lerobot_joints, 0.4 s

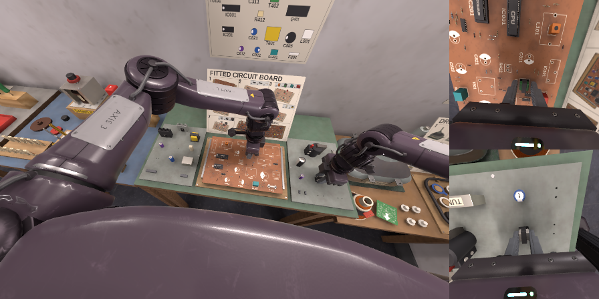R joints 96 69 -123 106 -63 -6 34, 407 -359 20, 0 0 -100, -100 0 0, 20. L joints 91 -1 -112 75 -69 6 77, 473 -51 46, 0 0 -100, 100 1 0, 28. Torso joints 747. Base. Camera 124 7 630, 51 8 -85, 15 -99 0
{"right_j1.pos": 95.6, "right_j2.pos": 69.1, "right_j3.pos": -122.5, "right_j4.pos": 105.6, "right_j5.pos": -63.1, "right_j6.pos": -5.5, "right_j7.pos": 34.5, "right_grip.pos": 18, "left_j1.pos": 90.8, "left_j2.pos": -1.3, "left_j3.pos": -112.3, "left_j4.pos": 74.6, "left_j5.pos": -68.7, "left_j6.pos": 6.3, "left_j7.pos": 77.2, "left_grip.pos": 25, "t1.pos": 746.9, "forward.pos": 0.0, "left.pos": 0.0, "turn_left.pos": 0.0}

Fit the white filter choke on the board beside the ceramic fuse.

{"right_j1.pos": 97.8, "right_j2.pos": 70.0, "right_j3.pos": -120.8, "right_j4.pos": 108.1, "right_j5.pos": -66.9, "right_j6.pos": -4.9, "right_j7.pos": 36.2, "right_grip.pos": 9, "left_j1.pos": 93.4, "left_j2.pos": 1.3, "left_j3.pos": -110.1, "left_j4.pos": 78.5, "left_j5.pos": -71.1, "left_j6.pos": 7.1, "left_j7.pos": 78.1, "left_grip.pos": 45, "t1.pos": 746.9, "forward.pos": 0.0, "left.pos": 0.0, "turn_left.pos": 0.0}
